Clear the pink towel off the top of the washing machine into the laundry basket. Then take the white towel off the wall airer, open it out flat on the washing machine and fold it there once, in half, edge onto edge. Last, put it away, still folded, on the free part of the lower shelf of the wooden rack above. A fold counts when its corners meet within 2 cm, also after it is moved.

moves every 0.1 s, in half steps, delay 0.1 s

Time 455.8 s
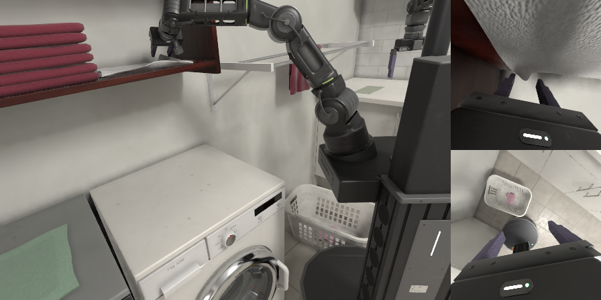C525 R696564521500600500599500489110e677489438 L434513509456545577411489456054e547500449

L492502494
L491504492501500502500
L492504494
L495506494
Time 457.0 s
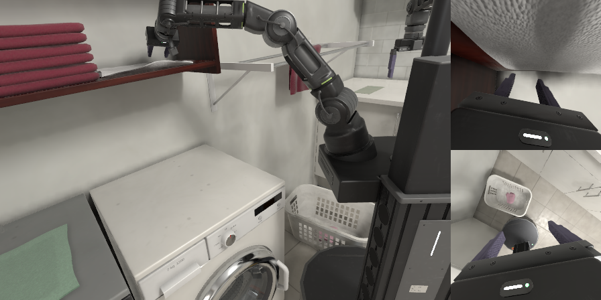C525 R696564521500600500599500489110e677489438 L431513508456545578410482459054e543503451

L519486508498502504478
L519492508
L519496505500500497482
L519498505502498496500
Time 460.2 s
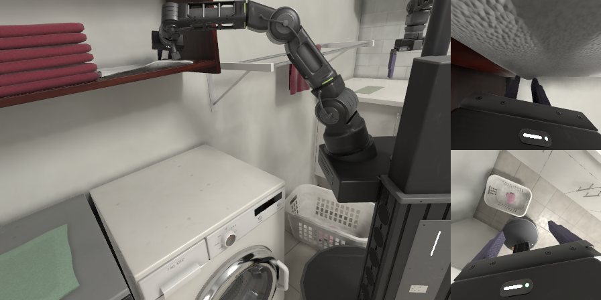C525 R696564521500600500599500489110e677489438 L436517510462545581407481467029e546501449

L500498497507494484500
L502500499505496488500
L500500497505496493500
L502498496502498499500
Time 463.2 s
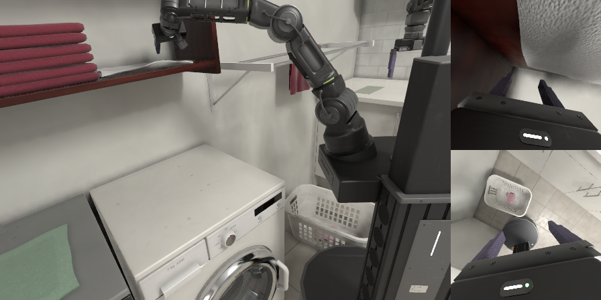C525 R696564521500600500599500489110e677489438 L442509508466545582408504460066e547500448

L493500498498498501479
L487504497500498503500
L482506497500496503466
L482504497501496502500
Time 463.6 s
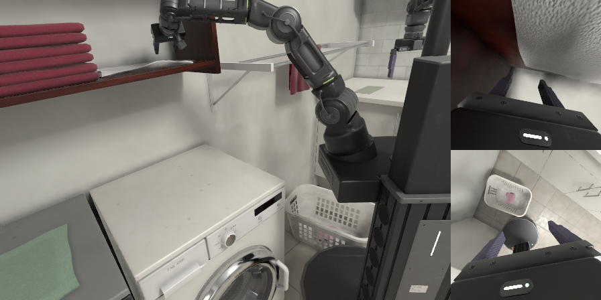C525 R696564521500600500599500489110e677489438 L440510508464545582409502459066e546501448

L482502497501496502460
L482504497500496503500
L482506497500496503472
L486508499
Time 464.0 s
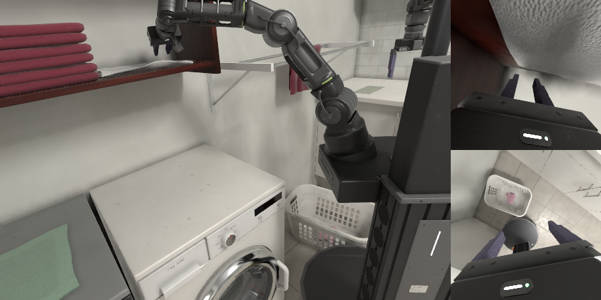C525 R696564521500600500599500489110e677489438 L434512507461545580410501456028e542503450

L491512502500498503500
L496516501
L501516502
L503512500
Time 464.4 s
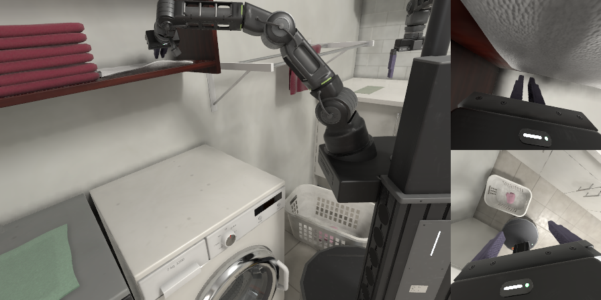C525 R696564521500600500599500489110e677489438 L432515508459545580411499455014e542503451

L502508499
L502504499
L500502497500500500510
L498500494
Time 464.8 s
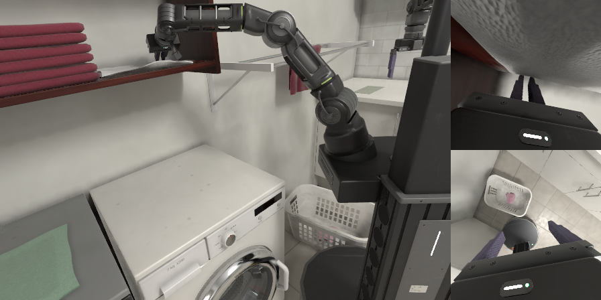C525 R696564521500600500599500489110e677489438 L432517508459544580411499455014e543503451

L495498494500500500520
L492498494
L492498494501500502528
L492498494
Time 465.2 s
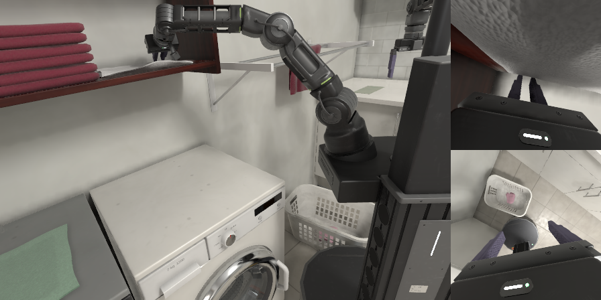C525 R696564521500600500599500489110e677489438 L431517507459544580411499455024e541505451

L495498494498500501519
L494498492
L492498494500500500511
L492500494
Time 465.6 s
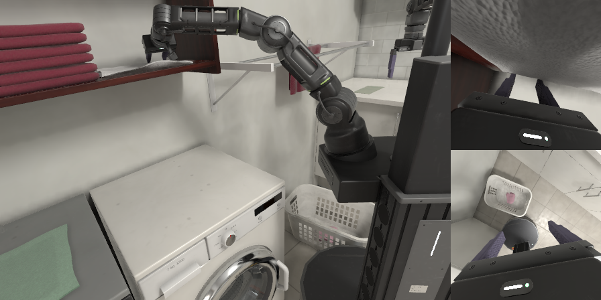C525 R696564521500600500599500489110e677489438 L429517506459544580411499455052e539506452

L492498494500500500511
L492498494
L492498494500500500511
L492498494
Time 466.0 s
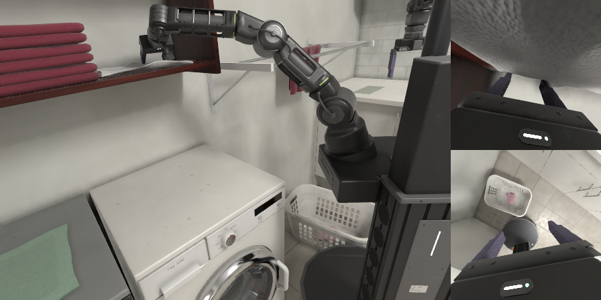C525 R696564521500600500599500489110e677489438 L426517505459544580411499455072e536509452

L492498494501500502511
L494498492
L495498494500500500511
L492498494
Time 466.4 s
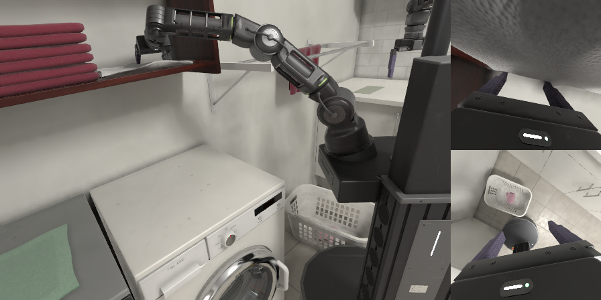C525 R696564521500600500599500489110e677489438 L424517504459544580411499455096e532512451

L492498494500500500507
L492498494
L496498495
hold
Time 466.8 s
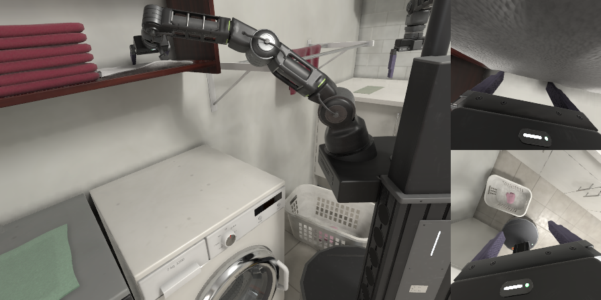C525 R696564521500600500599500489110e677489438 L422517503459544580411499455108e529515450

L500498497
hold
hold
L502496499502498499500
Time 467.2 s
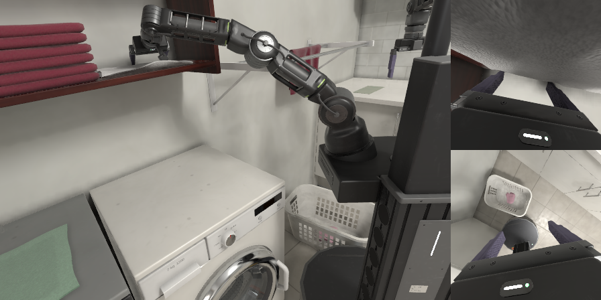C525 R696564521500600500599500489110e677489438 L421517503459544580411499455108e529516450

L502494499505498496495
L500494497505496493500
L497496497505494493490
L493496498505492496490
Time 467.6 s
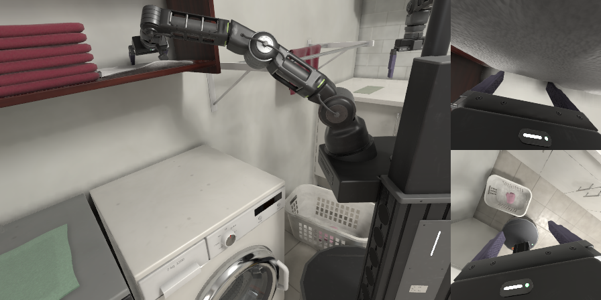C525 R696564521500600500599500489110e677489438 L421517503459543580412503453108e528516450

L491496495503490497480
L489498493502490499500
L488498495502490499479
L488498495502490499500
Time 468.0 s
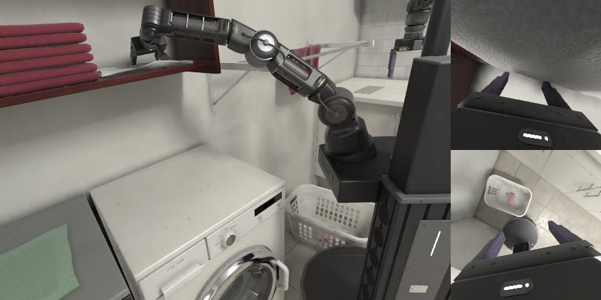C525 R696564521500600500599500489110e677489438 L419517502455543578415506447080e529515450

L488498495502490499484
L489498493502490499500
L489498493502488499484
L491498492500488500500
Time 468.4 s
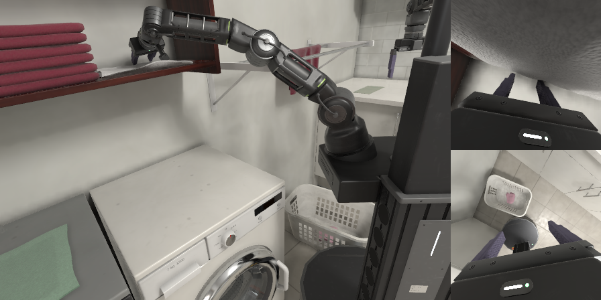C525 R696564521500600500599500489110e677489438 L415517501449542575420508440051e531514452

L492500491501490502485
L491498492501490502500
L490498490500490500485
L490498490500490500500
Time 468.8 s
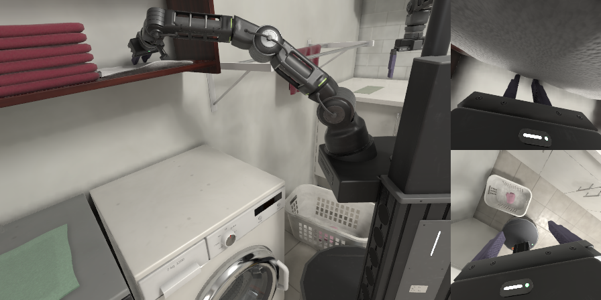C525 R696564521500600500599500489110e677489438 L413517500443541571425508435031e533512453

L491498492501490502491
L495498494499490506500
L498500494494494508500
L499500496490496510500
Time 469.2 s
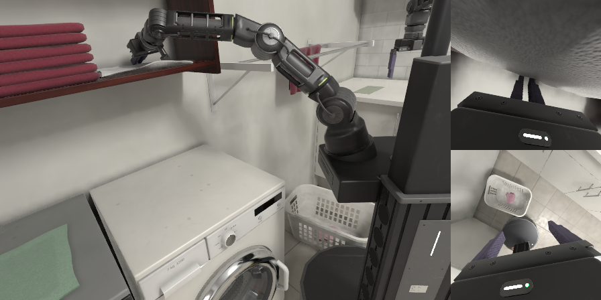C525 R696564521500600500599500489110e677489438 L410517498437540567430507429013e535510453

L499500496492498512511
L501498494495500507500
L496498493497500503521
L494498489
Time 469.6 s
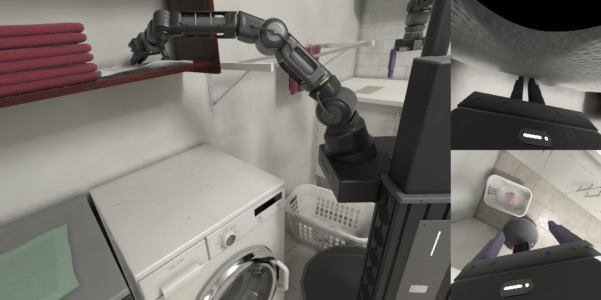C525 R696564521500600500599500489110e677489438 L410517498434540564430498428014e538508454

L494498489503500500521
L495498491
L495498491501500502512
L494498489
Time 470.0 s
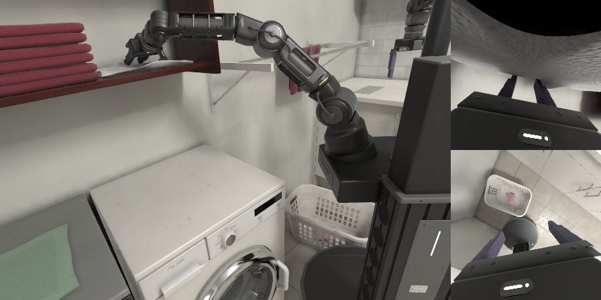C525 R696564521500600500599500489110e677489438 L408517496434539564430498428044e536509453

L495498491502500499510
L495498491
L495498491501500502511
L495498488
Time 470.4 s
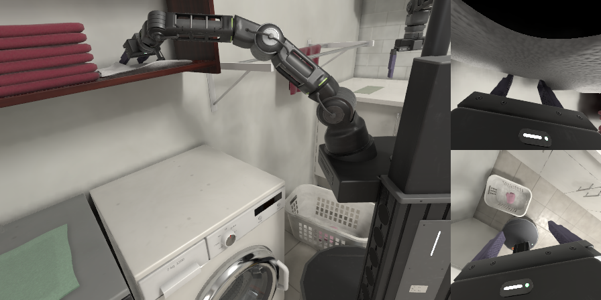C525 R696564521500600500599500489110e677489438 L406517494434539564430499428063e534511453

L495498488501500502511
L495498491
L494498489500500500510
L495498491
